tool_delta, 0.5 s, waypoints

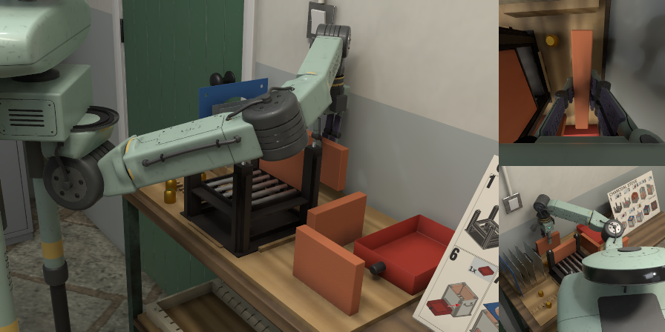R 187 470 1233, 0 100 0, 83 0 55, 22. Base. Camera 600, 1 39 92, 100 -4 0

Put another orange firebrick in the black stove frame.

R392453420496497566480 B500500500
